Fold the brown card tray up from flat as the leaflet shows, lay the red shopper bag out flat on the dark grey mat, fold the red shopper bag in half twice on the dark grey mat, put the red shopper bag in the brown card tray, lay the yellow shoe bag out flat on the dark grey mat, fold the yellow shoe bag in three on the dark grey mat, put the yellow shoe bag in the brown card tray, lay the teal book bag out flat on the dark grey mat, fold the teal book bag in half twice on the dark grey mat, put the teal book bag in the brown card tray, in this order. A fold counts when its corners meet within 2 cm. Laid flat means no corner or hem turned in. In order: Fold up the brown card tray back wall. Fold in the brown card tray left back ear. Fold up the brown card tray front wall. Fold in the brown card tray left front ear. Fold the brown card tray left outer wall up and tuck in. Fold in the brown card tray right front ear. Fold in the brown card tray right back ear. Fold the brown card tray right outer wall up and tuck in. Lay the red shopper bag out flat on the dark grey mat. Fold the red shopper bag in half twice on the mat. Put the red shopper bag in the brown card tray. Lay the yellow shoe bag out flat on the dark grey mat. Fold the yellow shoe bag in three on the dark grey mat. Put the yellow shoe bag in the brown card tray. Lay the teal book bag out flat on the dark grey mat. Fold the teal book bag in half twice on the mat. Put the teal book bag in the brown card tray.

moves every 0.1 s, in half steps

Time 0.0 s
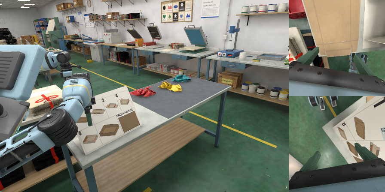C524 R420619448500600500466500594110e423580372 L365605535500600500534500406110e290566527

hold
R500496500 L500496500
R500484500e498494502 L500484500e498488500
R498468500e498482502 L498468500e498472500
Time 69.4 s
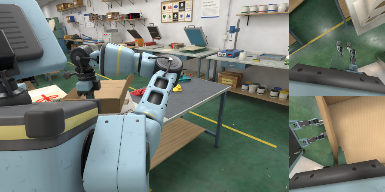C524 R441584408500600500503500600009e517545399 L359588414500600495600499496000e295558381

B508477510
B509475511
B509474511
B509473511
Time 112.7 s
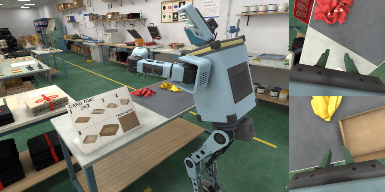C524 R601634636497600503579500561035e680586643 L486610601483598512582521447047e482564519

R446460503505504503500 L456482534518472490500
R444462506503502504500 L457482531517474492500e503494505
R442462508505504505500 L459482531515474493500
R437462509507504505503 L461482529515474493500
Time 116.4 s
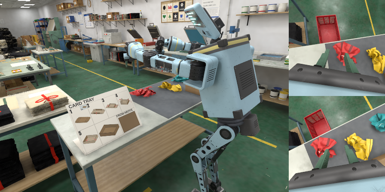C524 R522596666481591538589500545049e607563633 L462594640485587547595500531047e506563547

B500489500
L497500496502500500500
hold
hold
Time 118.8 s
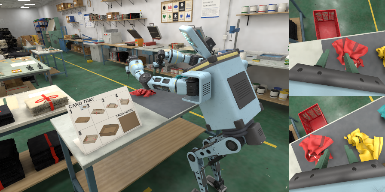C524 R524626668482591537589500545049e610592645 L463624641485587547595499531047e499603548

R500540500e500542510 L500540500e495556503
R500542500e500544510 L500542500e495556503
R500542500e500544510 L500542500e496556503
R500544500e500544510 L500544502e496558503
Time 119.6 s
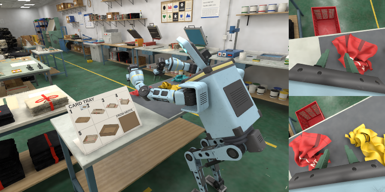C524 R524642668481591538589500546049e610610649 L463641641485587548595499531047e497627550

Re498514502 Le502526508
L502500502
hold
hold
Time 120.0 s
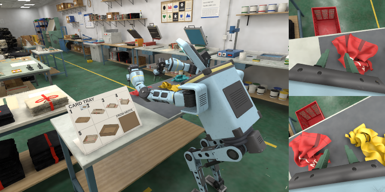C524 R524643668481591538589500546049e610612649 L464641641485587548595500531047e497630552

hold
R477524515507506503500 L476530530509494502500
R451546529511510506500 L453556561516486507503
R439558533513510505500 L444570573518484508500
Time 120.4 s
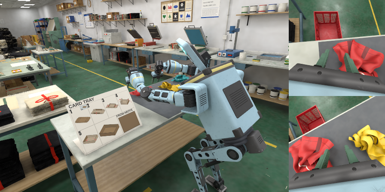C524 R519648671481588542591500542049e606614646 L459647647481583552593500536047e500631555

R445554532513510505500 L447562568518484508500
R467530519509506504500 L468536541513490505500
R489510506
hold
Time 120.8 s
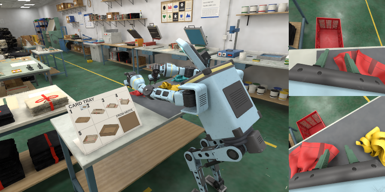C524 R512655675481585549593500538049e599617638 L452655657474578557591500542050e505630561

L500502500
hold
hold
hold
R500530500498502502500 L500524498500500498500
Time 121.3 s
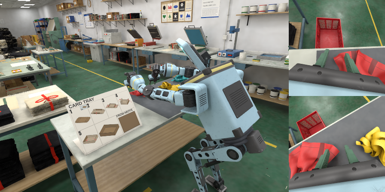C524 R512655675480585549593500538049e599617639 L452655657474577557591500542050e505630561

R500560500499502504500 L502548498501500496500
R500570500499500504500 L500558498
R500558500 L500550498502500498500
R500538500498500502500 L502534500
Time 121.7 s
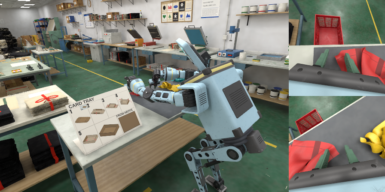C524 R512668675479585548593502537049e601624641 L452666657475578558591497542050e505636560

R500524498 L502522500
L500510500
hold
R500512500
hold
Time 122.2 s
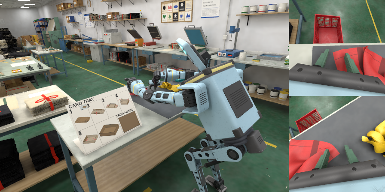C524 R512669675478584549593503537049e601625641 L452668657475577559591497542050e505638559

R500512498498500498485 L500510502500500498483
R493512497 L507510505
R484512493498500500470 L516510507500500498467
R482512492 L516510509
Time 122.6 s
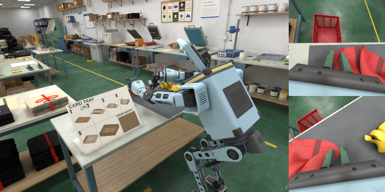C524 R509669674477584549593503537017e599625639 L454668658476577559591496542017e505639559

R485512495498500498490 L511512506498500500490
R482512493498500498492 L516512509498500498492
R482512493498500498495 L516512509498500498495
R485512495 L514512507
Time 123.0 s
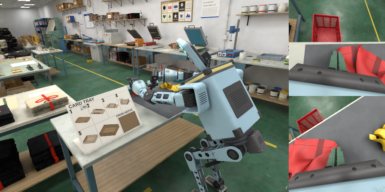C524 R507669673478585549593503537003e595624634 L457668659475577559591497542003e506640559

R493508495 L505510503
R495490497 L505492503
R497468496 L505470503
R500452498 L500450502
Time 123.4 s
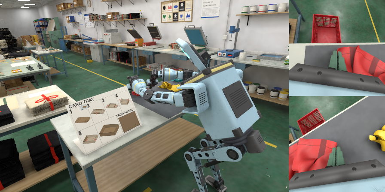C524 R506665673478585548593503537002e594622633 L457664659476577558591497542002e506639560

R502450500 L500450498
R500470500 L500472500
L500492500
hold
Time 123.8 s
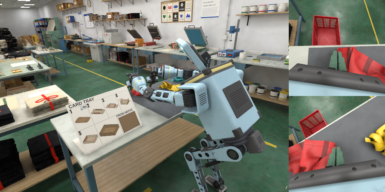C524 R506660673478585548593503537002e594619632 L458658659476578558591497542002e506635561

hold
R507478496502480500500 L510478481497514505500
R515456493504460499500 L521456465496528511500
R521442494506452501500 L528444455495534513500e466506452
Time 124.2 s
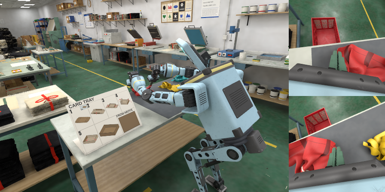C524 R508654672469584544584502554002e600618640 L460652654479577560595502530002e502637556

R521438492506446501500 L530440449493538514500e466496452
R522434489506444501500 L532436446493542514500
R524436489506444499500 L532436446493544516500
R524434489506442499500 L532434446495542515500
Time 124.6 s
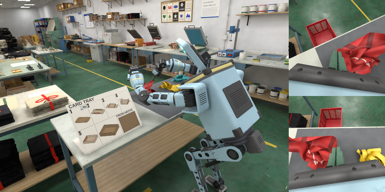C524 R513640669453582532554498584002e613614652 L467638643489578561599515499002e496635547

R524434487504442501500 L531434444493542514500
R524436487504442501500 L531436444493542514500
R524436489506442499500 L531434444493542516500
R520450490504456499500 L524450456494534511500
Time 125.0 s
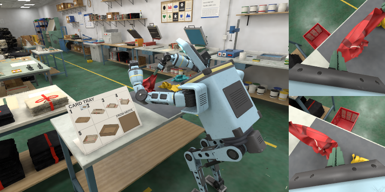C524 R518625667443581513514494599002e621610657 L474624631498580559592525469002e491630541

R509476494502480500500 L512474479
R500498500 L503496495
hold
R500502500500500500500
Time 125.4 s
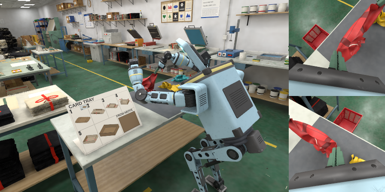C524 R519624666443581510510494599002e622609657 L475623629500581559590525465002e491629540

L500500500
hold
R500502500e500498500 Le499496496
Re502496500 L500502500e501494494
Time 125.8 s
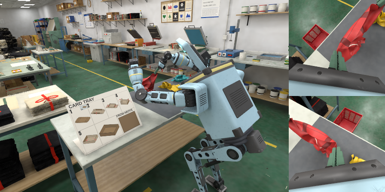C524 R519624666443581510509494599002e622609657 L475623629500581559590525465002e491628540

Re502494500 Le503494493
Re504492499 Le503492493
Re504492499 Le501492494
R500504502e504490499 Le502490491
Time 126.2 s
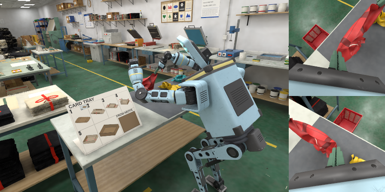C524 R519624666443581510510494599002e623607657 L475623629500581559590525465002e491626538

Re504488499 Le502490491
Re506484499 L500500500e504488491
Re506486499 Le504488491
Re506482499 Le504484489
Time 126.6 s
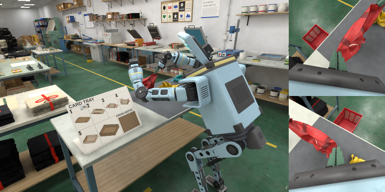C524 R519624666443581510510494599002e624604657 L475623629500581559590525465002e492624536

Re504484497 Le504486489
Re504482497 Le506484489
Re505482497 L500502500e506482489
R500502500e505480497 Le506482489
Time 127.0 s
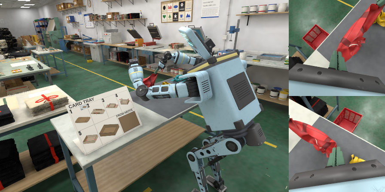C524 R519624666443581511510494599002e625600656 L475623629500581559590525465002e493620534

Re503482495 L500504498e506482489
R500502500e503480495 Le508480488
Re505478493 Le508478488
R500502500e505478493 Le508476490
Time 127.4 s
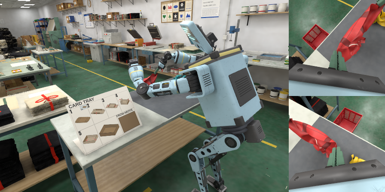C524 R519624666442581510510494599002e626595655 L474623629500581559590525465002e495615532

Re502478491 Le510476490
Re502476489 Le510474490
Re501476487 L502502500e512474491
Re501474485 Le514472491
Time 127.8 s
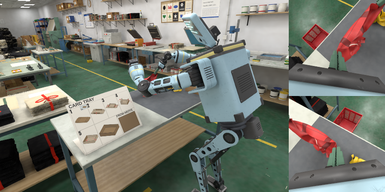C524 R519625666443581510509494599002e627590653 L475624629500581559590525465002e497610529

Re501472484 Le515466493
Re500472480 Le517466492
Re499470476 Le519464494
Re496470472 Le522462496
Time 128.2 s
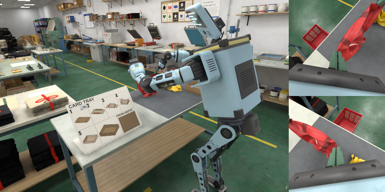C524 R519625666443581510509494599002e627584648 L475624629500581559590525465002e501602528

Re494472471 L500500500e522462497
Re494474471 Le520466500
Re492480473 Le518470500
R500498500e493482475 Le516474501
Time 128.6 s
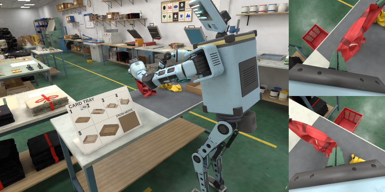C524 R519625666443581510509494599002e626578642 L475624629500581559590525465002e505594528

Re493482475 L500496498500500502500e515476501
R502496500e494486479 L500494498e513480503
Re494488481 Le511484504
R500496502
